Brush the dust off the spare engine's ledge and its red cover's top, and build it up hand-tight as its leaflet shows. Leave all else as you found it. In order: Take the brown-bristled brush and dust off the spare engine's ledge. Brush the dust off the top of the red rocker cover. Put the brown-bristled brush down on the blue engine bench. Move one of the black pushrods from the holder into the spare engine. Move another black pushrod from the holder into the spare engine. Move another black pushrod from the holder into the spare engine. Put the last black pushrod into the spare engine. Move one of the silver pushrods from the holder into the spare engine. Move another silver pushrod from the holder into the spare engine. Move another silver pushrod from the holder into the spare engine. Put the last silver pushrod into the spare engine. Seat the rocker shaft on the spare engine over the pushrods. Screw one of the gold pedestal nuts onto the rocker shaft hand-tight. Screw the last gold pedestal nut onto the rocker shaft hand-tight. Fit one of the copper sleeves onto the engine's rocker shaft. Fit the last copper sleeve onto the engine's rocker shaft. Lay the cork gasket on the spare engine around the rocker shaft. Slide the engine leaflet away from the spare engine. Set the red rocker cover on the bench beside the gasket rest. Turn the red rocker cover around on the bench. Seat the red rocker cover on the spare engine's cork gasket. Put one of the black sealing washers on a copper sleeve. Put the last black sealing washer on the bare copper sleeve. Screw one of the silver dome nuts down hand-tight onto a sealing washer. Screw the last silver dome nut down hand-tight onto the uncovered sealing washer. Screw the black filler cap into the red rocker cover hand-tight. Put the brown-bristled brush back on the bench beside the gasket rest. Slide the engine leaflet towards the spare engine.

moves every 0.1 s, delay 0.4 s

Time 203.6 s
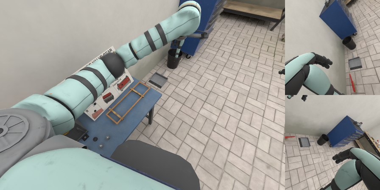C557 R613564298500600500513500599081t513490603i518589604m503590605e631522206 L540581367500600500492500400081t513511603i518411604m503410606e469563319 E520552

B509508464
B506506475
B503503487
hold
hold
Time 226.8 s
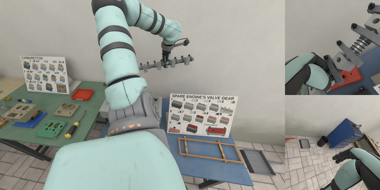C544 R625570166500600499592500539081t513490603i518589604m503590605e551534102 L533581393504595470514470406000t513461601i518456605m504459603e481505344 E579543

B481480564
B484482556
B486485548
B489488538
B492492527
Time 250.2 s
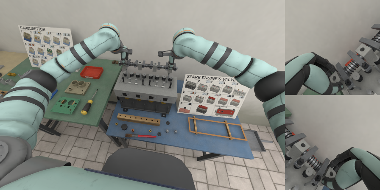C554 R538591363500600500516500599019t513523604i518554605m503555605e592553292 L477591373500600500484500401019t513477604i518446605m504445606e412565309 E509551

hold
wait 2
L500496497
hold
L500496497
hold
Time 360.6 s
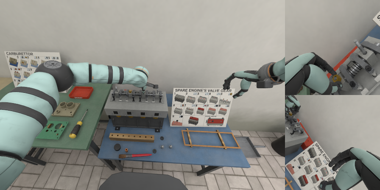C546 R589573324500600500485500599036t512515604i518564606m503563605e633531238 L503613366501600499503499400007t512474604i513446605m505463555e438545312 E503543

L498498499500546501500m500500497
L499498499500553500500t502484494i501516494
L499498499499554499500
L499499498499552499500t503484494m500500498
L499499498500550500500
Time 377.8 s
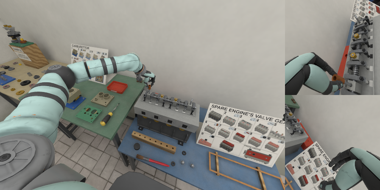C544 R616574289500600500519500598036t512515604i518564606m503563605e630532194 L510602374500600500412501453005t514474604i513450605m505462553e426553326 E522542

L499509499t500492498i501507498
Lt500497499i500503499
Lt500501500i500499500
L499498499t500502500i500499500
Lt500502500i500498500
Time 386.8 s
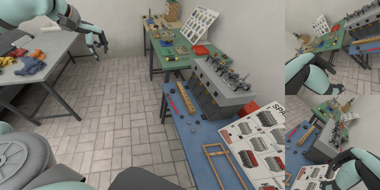C548 R613573281500600499518501598036t512515604i518564606m503563605e627525186 L460544343500600499444500417016t513481604i513441605m505463562e386520287 E522542

R500520499e494508501 L500520499e501519500
R499517499e493506501 L499518499e501518499
R499517499e492505502 L499517498e502517499
R499518498e491505502 L499518498e502516497
R500517498e489505502 L499517498e502515496
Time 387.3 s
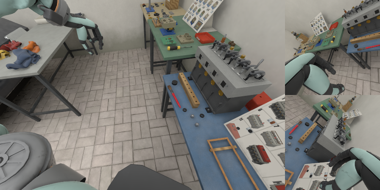C551 R610571275500600499518501598036t512515604i518564606m503563605e622517180 L457542337500600499444500417016t513481604i513441605m505463562e383517280 E522542

R500516498e488505502 L499515498e503514495
R499513498e487506501 L499512498e504513494
R499507498501500500500e488506500 L499508498501500500500e504509493
Re493503499 L499502497e503502493
Le502497496
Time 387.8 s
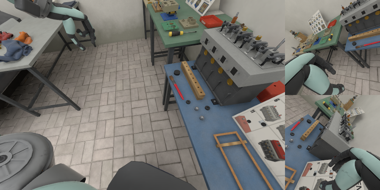C554 R607567268500600499518501598036t512515604i518564606m503563605e614504174 L454538329500600499445500417016t513481604i513441605m505463562e381511270 E522542

R500499497
hold
hold
R500500500 L500500500
E492499
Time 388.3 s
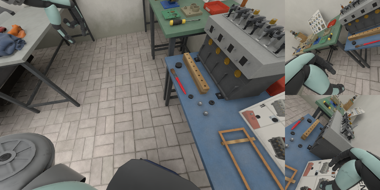C556 R605562264500600500518500598036t512515604i518564606m503563605e607498170 L451533324500600500445501416016t513481604i513441605m505463562e381506260 E522542

E473497
E446494
E415491
E388488
E365486
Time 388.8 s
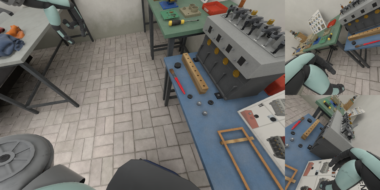C556 R604562266500600500516500599036t512515604i518564606m503563605e608498172 L450533323500600500446500416016t513481604i513441605m505463562e381506259 E521542

E349485
E342484
E343484
E352485
E369487
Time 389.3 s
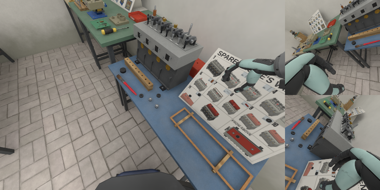C554 R570563311500600500464500593036t512515604i518564606m503563605e620499232 L407534283500600500496500400016t513481604i513441605m505463562e380507192 E490538

E393489
E423492
E455495
hold
hold
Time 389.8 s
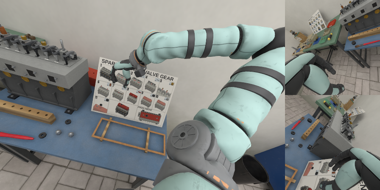C541 R486568333500600500408500538036t512515604i518564606m503563605e578503314 L394539196500600500570500428016t513481604i513441605m505463562e441512113 E443534

hold
hold
hold
hold
hold
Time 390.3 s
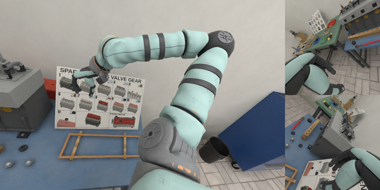C536 R463570327500600500402500517036t512515604i518564606m503563605e557505329 L403541173500600500584500445016t513481604i513441605m505463562e466514103 E431532

Rt500497501i499504501m500497498
Rt500489501i498512501m501485489
Rt500481500i496520499m501475473
Rt500478498i496520497m501478465
Ri497514497m501488472
Rm501498485
Rm501498494
Rm500500495
hold
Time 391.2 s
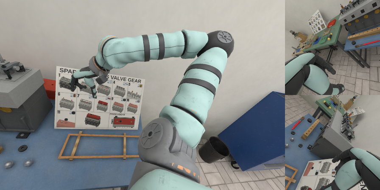C536 R463570327500600500402500517053t512496604i514585605m504538575e557505329 L403541173500600500584500445016t513481604i513441605m505463562e466514103 E431532

hold
hold
hold
hold
hold
hold
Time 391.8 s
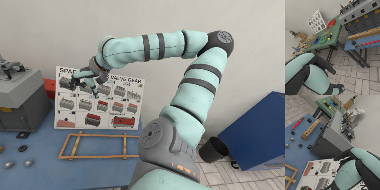C536 R463570327500600500402500517061t512490603i513589604m505537562e557505329 L403541173500600500584500445016t513481604i513441605m505463562e466514103 E431532

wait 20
R498485504500499500500t501509502i500491502 L492501503
R495471510500497500500t501514502i500485502 L481503508
R489465519500496500500t500516501i499484501 L472505511
R485463528500496500500t500511500i500488500 L467506512
R484468536500496500500t500509500i500489500 L472505511
R485474542500496501500t500511500i500488500 L482503508500500501500
R490482548501496501500t500503500i500498500 L494500505
R495490552501496500500t500507499i500495499m500500499
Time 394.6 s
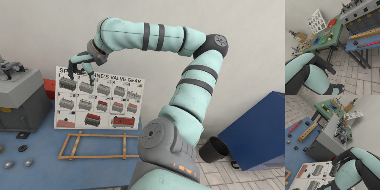C536 R459558333500600500401500513039t513504605i513574605m505537562e556508331 L393543177500600501583500445016t513481604i513441605m505463562e452522104 E431532

R501498553501497500500t500501500i500497500m501500500
R506505552501497500500t500503500
R513506550501496500500t500504500i500498500m500500501
R520507548501496500500t500505499i500496499m499500500
R527510544502496500500t500502500i500499500
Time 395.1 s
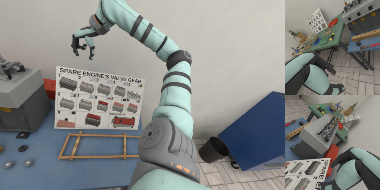C536 R453547359500600499400500504024t513514605i513563605m505537562e544527345 L386544180500600501583500445016t513481604i513441605m505463562e438533109 E431532

R531512541502496499500t500502500i500498500 L501498499
R535516537501496499500t500505499i501494499m500500499
R537521531501496499500t499500500i500501500m500500501
R539526526501497499500t500499500e509513501
R539530520501497499500m500500501e510522502
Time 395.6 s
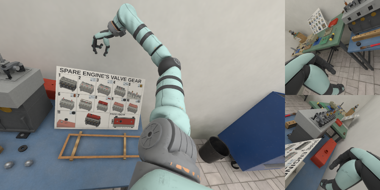C536 R463552386499600499400499496018t513518604i513559605m505537562e540536349 L386544180500600501583501445016t513481604i513441605m505463562e439533108 E431532

R538535515501496499500e511526501
R535539511501496499500e513525500
R531541507501496499500e514523499
R530542503500496499500
R529544500500496499500
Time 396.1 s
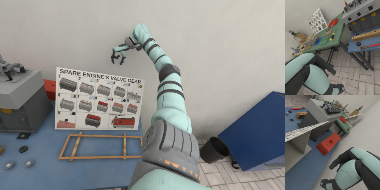C536 R482567401499600499401499488017t513519604i513560605m505537563e543543350 L386545180500600501583501445016t513481604i513441605m505463562e438533109 E431532

R527545499501496499500
R524546498500496499500
R522546497500495499500
R519547496500495499500
R516545496500496500500
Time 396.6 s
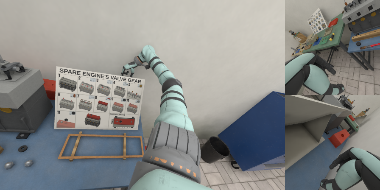C536 R499592404499600500402499480018t513518604i513560605m505537563e552557348 L386544180500600501583501445016t513481604i513441605m505463562e438533109 E431532

R512536497
R507525497501499499500
R503512498501499499500
hold
R501498499500500500500
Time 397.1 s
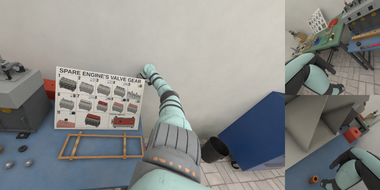C536 R509618403499600499404499472018t513518604i513560605m505537563e555571345 L386544180500600501583500445016t513481604i513441605m505463562e438533109 E431532

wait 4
R500497499 L501499498
R499497499 L501499497
hold
L501499498
hold
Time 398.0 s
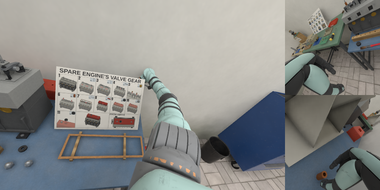C536 R511623403500600500404500471018t513518604i513560605m505537563e554575344 L386544180500600501583500445016t513481604i513441605m505463562e438533109 E431532

hold
R498508498
R497516497
R498515498
R499512498
R500506498
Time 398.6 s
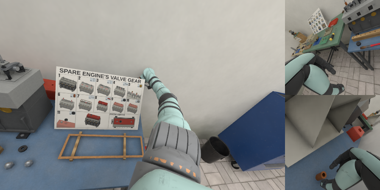C536 R510623403500600500404500471018t513518604i513560605m505537563e554575344 L386544180500600501583500445016t513481604i513441605m505463562e439533108 E431532

hold
hold
Rt500503500i500498500
Rt500508500i500493500
Rt500507500i500492500
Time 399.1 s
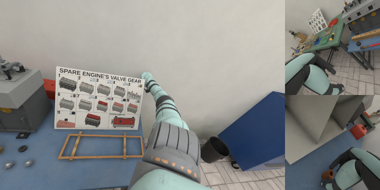C536 R509631402500600500404500471018t513518604i513560605m505537563e551579344 L386544180500600501583500445016t513481604i513441605m505463562e439533108 E431532

Rt500504499i500496499m500500499
Rt499500500i500499500m501500500
Rt500503500i500496500
Rt500502501i500498501
Rt500503500i500496500
Rt500501500i500498500m499500500
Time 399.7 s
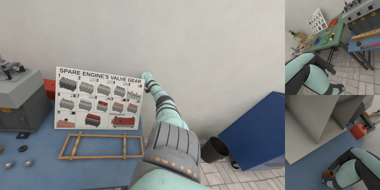C536 R509631402500600500404500471008t513525604i513554605m505537562e551579344 L386544180500600501583500445016t513481604i513441605m505463562e439533108 E431532

Rt500505498i500494498m499500499
Rt501509497i502491497m500500497
Rt501510497i502489496
R500497499t501511497m500500497
R500490499m500500497
